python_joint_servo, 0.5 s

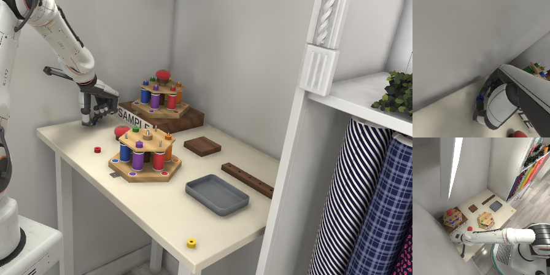R joints -17 23 105 -30 20 28, 694 183 2, 1 0 -100, 100 9 1, 5, tips 25 46 155, 26 82 158, 9 61 105, -14 57 94, -30 55 85. Torso joints 422. Camera -412 -619 587, 86 30 -41, 37 -92 12
arm.servo_j([-0.290, 0.401, 1.828, -0.520, 0.342, 0.487])
arm.gripper.move(0.005)
arm.move_thumb(0.025, 0.046, 0.155)
arm.move_index(0.026, 0.082, 0.158)
arm.move_middle(0.009, 0.061, 0.105)
arm.move_ring(-0.014, 0.057, 0.094)
arm.move_little(-0.030, 0.055, 0.085)
torso.move(0.422)

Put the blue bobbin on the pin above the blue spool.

arm.servo_j([-0.284, 0.372, 1.846, -0.519, 0.359, 0.482])
arm.gripper.move(0.000)
arm.move_thumb(0.025, 0.054, 0.151)
arm.move_index(0.027, 0.074, 0.153)
arm.move_middle(0.009, 0.062, 0.097)
arm.move_ring(-0.014, 0.057, 0.087)
arm.move_little(-0.029, 0.057, 0.078)
